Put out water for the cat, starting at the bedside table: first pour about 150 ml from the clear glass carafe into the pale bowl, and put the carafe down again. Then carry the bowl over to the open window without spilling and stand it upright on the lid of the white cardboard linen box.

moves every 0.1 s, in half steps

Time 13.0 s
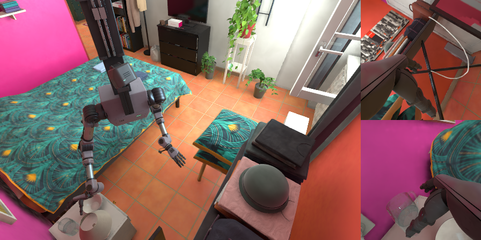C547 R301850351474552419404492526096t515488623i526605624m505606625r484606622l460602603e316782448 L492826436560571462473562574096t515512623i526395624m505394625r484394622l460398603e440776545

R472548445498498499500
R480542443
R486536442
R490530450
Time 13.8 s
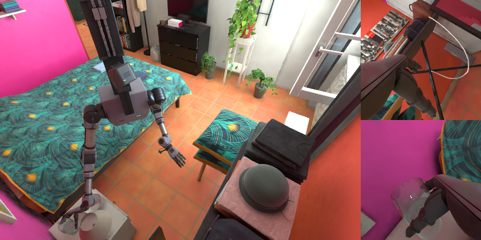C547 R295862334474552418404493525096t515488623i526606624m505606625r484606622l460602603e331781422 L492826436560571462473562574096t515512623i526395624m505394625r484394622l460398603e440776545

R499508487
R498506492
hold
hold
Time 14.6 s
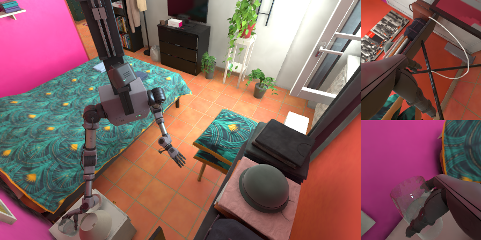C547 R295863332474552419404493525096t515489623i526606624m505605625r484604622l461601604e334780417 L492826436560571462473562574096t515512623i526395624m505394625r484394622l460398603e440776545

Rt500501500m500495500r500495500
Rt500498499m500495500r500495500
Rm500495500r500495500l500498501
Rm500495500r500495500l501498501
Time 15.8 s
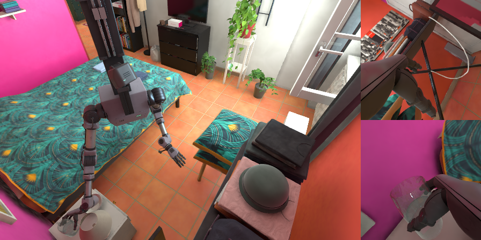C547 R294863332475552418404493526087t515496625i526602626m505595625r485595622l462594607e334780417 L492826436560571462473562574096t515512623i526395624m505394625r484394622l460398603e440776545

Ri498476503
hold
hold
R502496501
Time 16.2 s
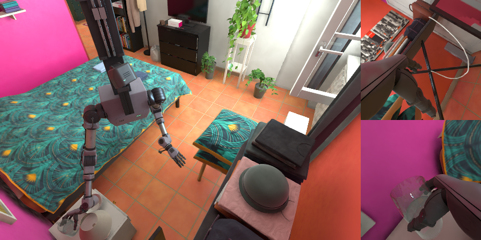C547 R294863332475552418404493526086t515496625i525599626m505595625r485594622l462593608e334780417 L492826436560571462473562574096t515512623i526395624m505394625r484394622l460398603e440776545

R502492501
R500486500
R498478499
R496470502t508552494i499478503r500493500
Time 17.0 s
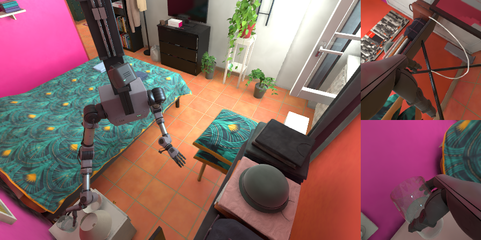C547 R294854337474553419404487523086t513496625i525599626m505595625r485593621l462593608e323782430 L492826436560571462473562574096t515512623i526395624m505394625r484394622l460398603e440776545

R491472542506492516500
R490478551507492519500
R490484558507492522500i499478503r499498501
R491488564508490524500
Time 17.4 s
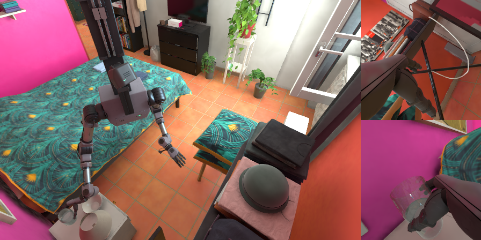C547 R293850348471553421405473517086t514496625i525600626m505595625r485593622l462593608e317782442 L492826436560571462473562574096t515512623i526395624m505394625r484394622l460398603e440776545

R490490565508490524500i499478503r500497500
R489490567508490524500i499478503r500495500
R488490569508490524500i499478503r499496500
R489490567509490526500i499478503m499481499r499501500
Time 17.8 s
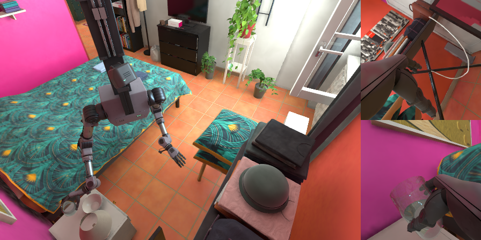C547 R291848362468553422410457507086t515496625i525599626m505595625r485592622l462593608e313781455 L492826436560571462473562574096t515512623i526395624m505394625r484394622l460398603e440776545

R490490565509490526500
R492492562508490524500i499479503r499500500
R492492559508490524500i499479503m499482499r500496500
R495492550506492523500
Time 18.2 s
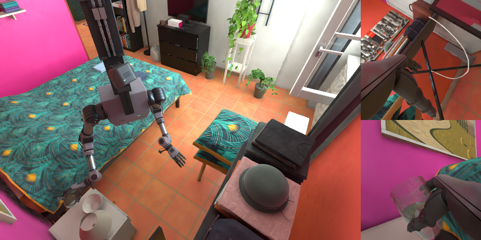C547 R289847375464553423419442498086t515496625i525599626m505595625r485592622l462593608e311779466 L492826436560571462473562574096t515512623i526395624m505394625r484394622l460398603e440776545

R499494540506494523500i499479503m499482499r500499500
R504496529507496522500i499479503m499482499r500502500
R506498521506498521500
R508498513506498521500t505552494i499479503m499482499r500499500
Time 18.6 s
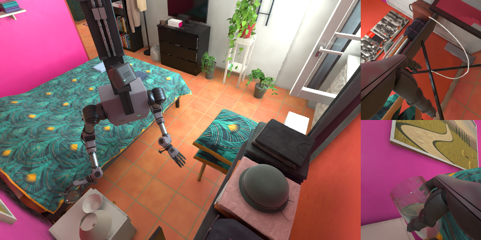C547 R290847381459551424428431493086t516496625i525599626m505595625r485593622l462593608e313779471 L492826436560571462473562574096t515512623i526395624m505394625r484394622l460398603e440776545

R511498505506498521500i499479503m499482499r500495500
R516500498504500519500
R518500495502500518500i499480503m499482499r500502500
R518502495504500519500
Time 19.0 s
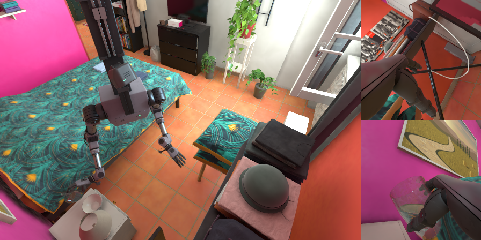C547 R293847381453547425438422490086t516495624i525599626m505594626r485592622l462593608e319782471 L492826436560571462473562574096t515512623i526395624m505394625r484394622l460398603e440776545

R515500496504500519500
R512500496503500517500t504553494i499480503r500497500
R512500496503500514500i499480503r500495500
R509500497502500511500i499480503r500498500
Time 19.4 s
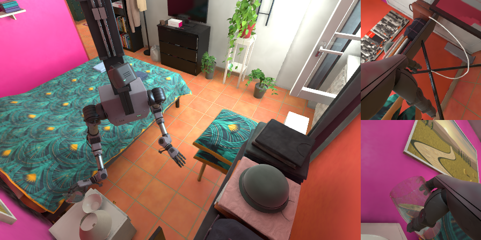C547 R295847380448544427447416488087t516495624i525599626m505594626r485591622l462593608e324784469 L492826436560571462473562574096t515512623i526395624m505394625r484394622l460398603e440776545

R507500497502500508500i499480503r500503500
R504498498501500506500i500480503
R502498501501500506500i500480503m499483499
R500498500i500480503r500495500
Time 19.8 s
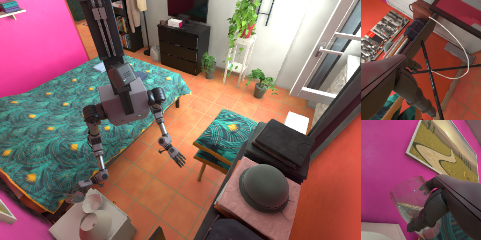C547 R296848380446542427450415487087t516495624i525599626m505594626r485594622l462593608e326785468 L492826436560571462473562574096t515512623i526395624m505394625r484394622l460398603e440776545

Rt503553495i500480503r500493500
Rt503553494i500480503r500499500
Ri500481503r500504500
Ri500481503
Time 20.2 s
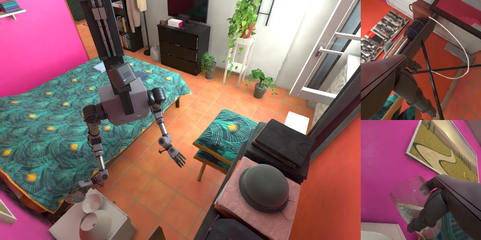C547 R296848380446542427450415487087t515495624i525599626m505594626r485593622l462593608e326785468 L492826436560571462473562574096t515512623i526395624m505394625r484394622l460398603e440776545

Ri500481503r500500501
R498496499i500480503r500493500
Ri500480503r500494500
Ri500480503m499483498r500498500
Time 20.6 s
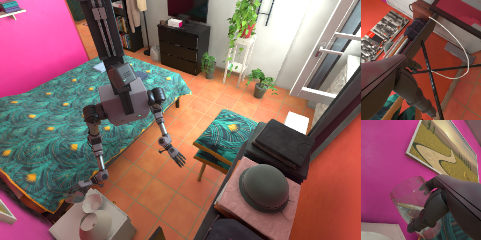C547 R296848380446542427450415487087t515495624i525599626m505594626r485591622l462593608e326785468 L492826436560571462473562574096t515512623i526395624m505394625r484394622l460398603e440776545

Ri500481502m499483498r500504500
Ri500481503
Ri500483503m499483499r500498500
Ri500482503m499483499r500494500
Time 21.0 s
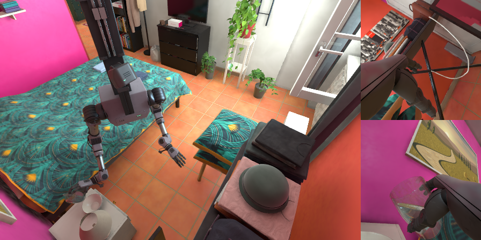C547 R296848380447542427450415487087t514495624i525601626m505594626r485592622l462593608e326785468 L492826436560571462473562574096t515512623i526395624m505394625r484394622l460398603e440776545

Ri500480503
Ri500480503r500503500
Ri500481503m499484499
Ri500482503m499483499r500501500
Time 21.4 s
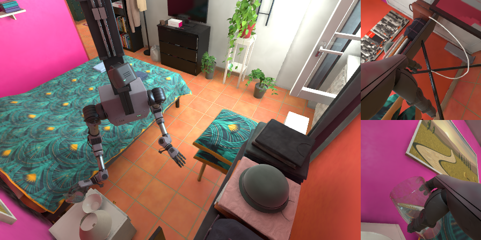C547 R296848380447542427450415487087t514495624i525599626m505594626r485593622l462593608e326785468 L492826436560571462473562574096t515512623i526395624m505394625r484394622l460398603e440776545

Ri500482503m499483499r500494500
Ri500481503m499483499
Ri500480503m499484498r500501500
Ri500481503m499484499r500504500
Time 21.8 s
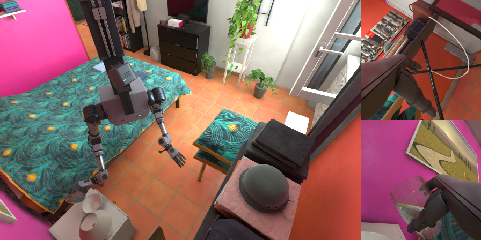C547 R296848380447542427450415487086t514495624i525598627m505594626r485592622l462593608e326785468 L492826436560571462473562574096t515512623i526395624m505394625r484394622l460398603e440776545

Ri500482503m499484499r500503500
Ri500483503m499483499r500496500
Ri500481503m499484499r500494500
Ri500480503m499484498r500496500
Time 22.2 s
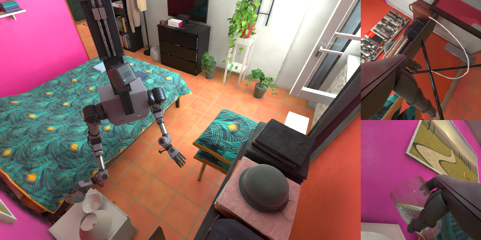C547 R296848380447542427450415487087t514494624i525599626m505594626r485591622l462593608e326785468 L492826436560571462473562574096t515512623i526395624m505394625r484394622l460398603e440776545

Rt505554494i500481503m499484498r500504500
Ri501482502m499484498
Ri501483503m499483499r500501500
Ri501483503m499483499r500494500
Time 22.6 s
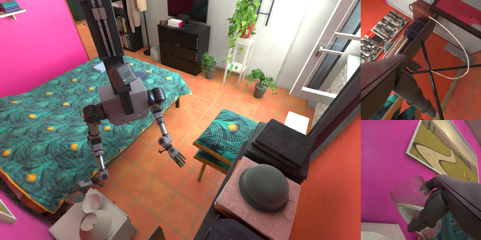C547 R296848380447542427450415487087t514495624i525600626m505594626r485593622l462593608e326785468 L492826436560571462473562574096t515512623i526395624m505394625r484394622l460398603e440776545

Ri500482503m499483499
Ri500480503m499483498r500499500
Ri500481503m499483498r500503500
Ri501482503m499483499
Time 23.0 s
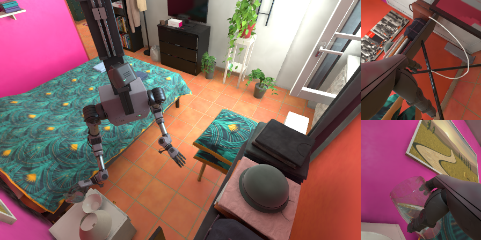C547 R296848380447542427450415487086t515495624i525599626m505594626r485593622l462593608e326785468 L492826436560571462473562574096t515512623i526395624m505394625r484394622l460398603e440776545

Ri501483503m499483499r500498500
Ri501482503m499483499r500494500
Ri501481503m499483498r500495500
Ri501481503m499483498r500503500
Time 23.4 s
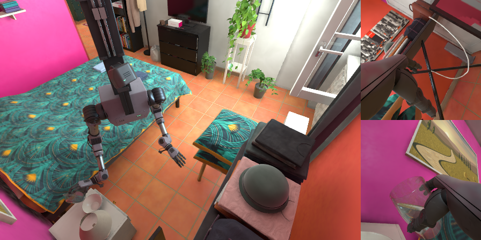C547 R296848380447542427450415487086t515495624i525599626m505594626r485591622l462593608e326785468 L492826436560571462473562574096t515512623i526395624m505394625r484394622l460398603e440776545

Ri501482503m499483499
Ri501483503m499483499r500501500
Ri501483503m499483499r500494500
Ri501482503m499483498
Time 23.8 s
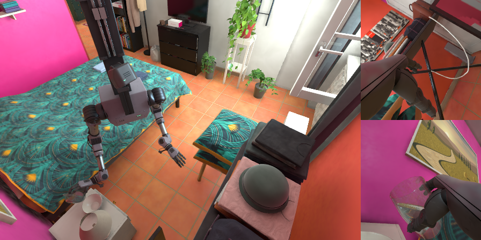C547 R296848380447542427450415487087t515495624i525600626m505594626r485591622l462593608e326785468 L492826436560571462473562574096t515512623i526395624m505394625r484394622l460398603e440776545

Ri501481503m499483498r500501500
Ri501482503m499483498r500504500
Ri501483503m499483499r500503500
Ri501483503m499483499r500495500
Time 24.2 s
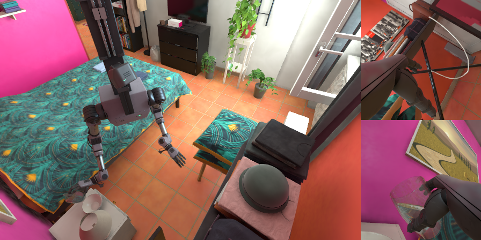C547 R296848380447542427450415487087t515495624i525600626m505594626r485594622l462593608e326785468 L492826436560571462473562574096t515512623i526395624m505394625r484394622l460398603e440776545

Ri501482503m499483499
Ri501482503m499483499r500497500
Ri501482503m499483498r500504500
Ri501483503m499483499
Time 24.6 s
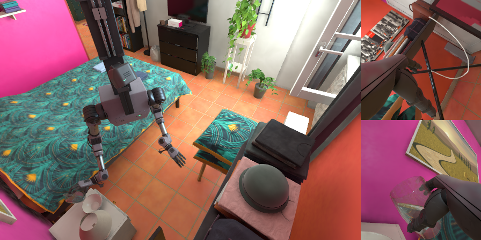C547 R296848380447542427450415487086t515495624i525599626m505594626r485593622l462593608e326785468 L492826436560571462473562574096t515512623i526395624m505394625r484394622l460398603e440776545

Ri501483503m499483499r500499500
Ri501483503m499483499r500494500
Ri501482503m499483498
Ri501482503m499483498r500502500
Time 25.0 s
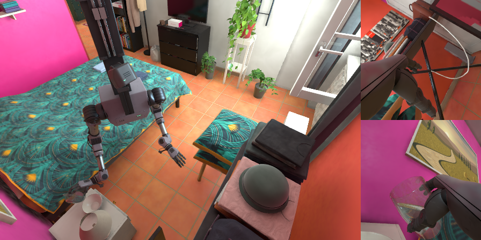C547 R296848380447542427450415487087t515495624i525599626m505594626r485591622l462593608e326785468 L492826436560571462473562574096t515512623i526395624m505394625r484394622l460398603e440776545

Ri501482503m499483499r500503500
Ri501483503m499483499r500502500
Ri501483503m499483499r500495500
Ri501483503m499483499r500494500
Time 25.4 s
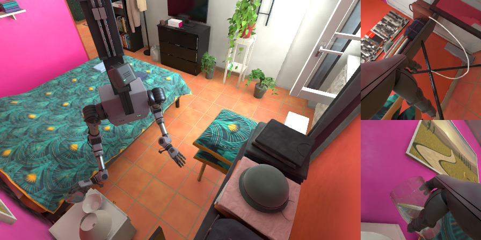C547 R296848380447542427450415487087t515495624i525600626m505594626r485591622l462593608e326785468 L492826436560571462473562574096t515512623i526395624m505394625r484394622l460398603e440776545

Ri501482503m499483498r500499500
Ri501482503m499483498r500504500
Ri501483503m499483499
Ri501483503m498483499r500498500
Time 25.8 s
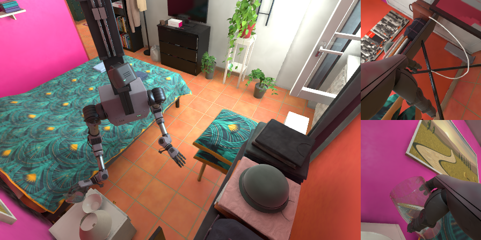C547 R296848380447542427450415487087t515495624i525600626m505594626r485594622l462593608e326785468 L492826436560571462473562574096t515512623i526395624m505394625r484394622l460398603e440776545

Ri501483503m498483499r500494500
Ri501483503m498483499r500494500
Ri501482503m498483499r500503500
Ri501483503m498483499
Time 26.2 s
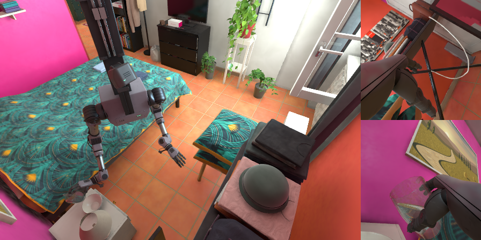C547 R296848380447542427450415487087t515495624i525599626m505594626r485593622l462593608e326785468 L492826436560571462473562574096t515512623i526395624m505394625r484394622l460398603e440776545

Ri501483503m498483499r500502500
Ri501483503m498483499r500494500
Ri501483503m498483499
Ri501483503m498483499r500499500
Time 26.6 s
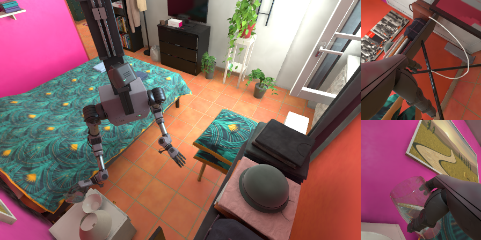C547 R296848380447542427450415487087t515495624i525600626m505594626r485591622l462593608e326785468 L492826436560571462473562574096t515512623i526395624m505394625r484394622l460398603e440776545

Ri501483503m498483498r499504500
Ri502483503m498483499
Ri501483503m498483499r500497500
Ri502483503m498483499r500494500
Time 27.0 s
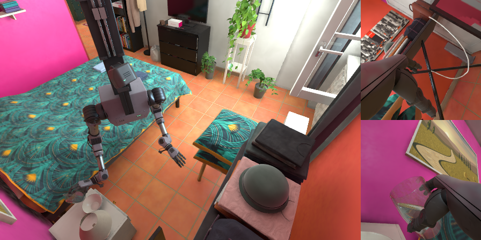C547 R296848380447542427450415487087t515495624i525600626m505594626r485592622l462593608e326785468 L492826436560571462473562574096t515512623i526395624m505394625r484394622l460398603e440776545

Ri502483503m498483499r500494500
Ri502483503m498483499r500503500
R500498500501500503500i502483503m498483499
R501498498502500508500i502483503m498483499
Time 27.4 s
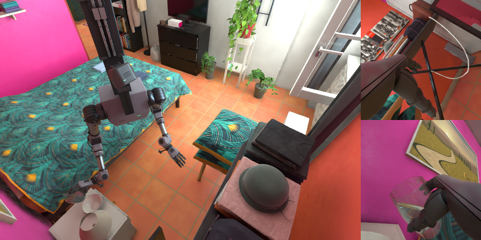C547 R296848380446542427450414487087t515495624i525600626m505594626r485594622l462593608e326785468 L492826436560571462473562574096t515512623i526395624m505394625r484394622l460398603e440776545

R504500498504500512500i502483503m498483499r500494500
R504500498504500515500i502484503m498483499
R505500496505500518500i502484503m498483499r500498500
R504500498504500519500i502483503m498483499r499504500
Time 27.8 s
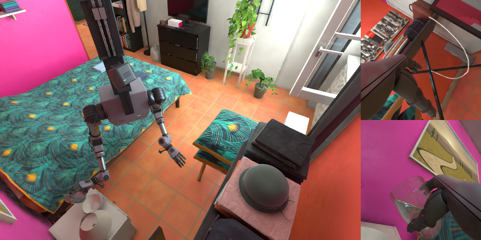C547 R297848379442539428460410484087t515495624i525600626m505594626r485591622l462593608e328786466 L492826436560571462473562574096t515512623i526395624m505394625r484394622l460398603e440776545

R504500498504500519500i502483503m498483499
R503498499503500517500i502483503m498483499r500499500
R501498498503500514500i502484503m498483499r500494500
R501496498502500511500i502484503m498483499r500494500
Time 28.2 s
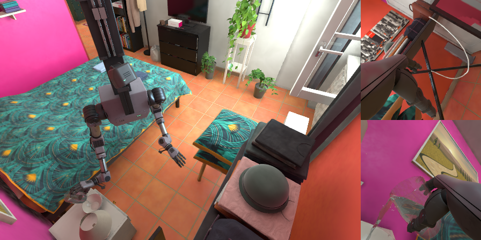C547 R297848379438534429470406482087t515495624i525600626m505594626r485591622l462593608e331788463 L492826436560571462473562574096t515512623i526395624m505394625r484394622l460398603e440776545

R501496498502502508500i502484503m498482499r500503500
R500498500501500506500i502483503m498482499
R500498500501500506500i502483503m498483499r500502500
R500498500501500506500i502483503m498483499r500494500
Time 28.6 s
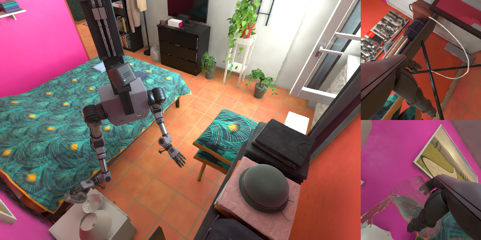C547 R298848379437532430473405481087t515495624i525599626m505594626r485594622l462593608e332788462 L492826436560571462473562574096t515512623i526395624m505394625r484394622l460398603e440776545

R501498498501500506500i502484503m498483499
R501498498501500506500i502484503m498483499r500499500
R501496498500500507500i502484503m498482499r499504500
R501496498500500507500i502483503m498482498
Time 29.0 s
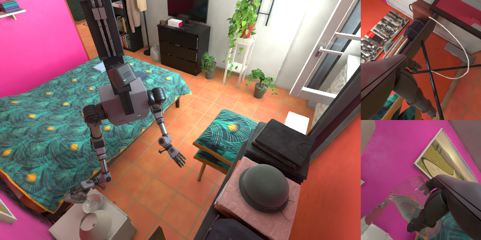C547 R298848379435530430477405481087t515495624i525600626m505594626r485593622l462593608e333788461 L492826436560571462473562574096t515512623i526395624m505394625r484394622l460398603e440776545

R500498500503500507500i502483503m498483499r500498500
R500498500503500507500i502483503m498483499r500494500
R500498500501500506500i502484503m498483499r500494500
R501498498501500506500i502484503m498482499r500503500
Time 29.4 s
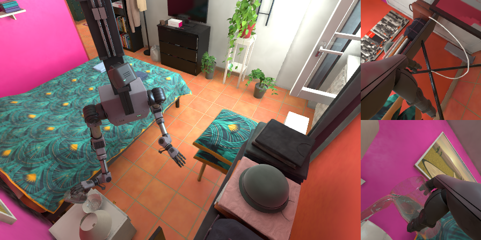C547 R298848379434528430480404479087t515495624i525600626m505594626r485591622l462593608e334788460 L492826436560571462473562574096t515512623i526395624m505394625r484394622l460398603e440776545

R501498498501500506500i502484503m498482499
R501498498501500506500i502483503m498482498r500502500
R500498500501500506500t503553494i502483503m498483499r500494500
Ri502483503m498483499
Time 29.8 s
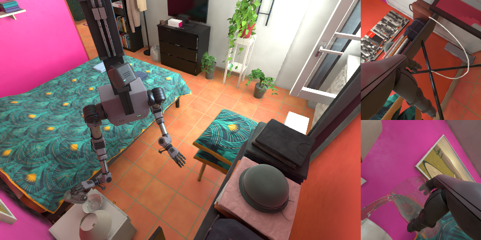C547 R298847379433527430484404478086t515495624i525599626m505594626r485591622l462593608e334789459 L492826436560571462473562574096t515512623i526395624m505394625r484394622l460398603e440776545

R498496499500500500500i502484503m498482499r500499500
R498496499497500493500i502484503m498482499r499503500
R496494499496500485500i502484503m498482498
R494494501492500476500i502483503m498482498r500498500
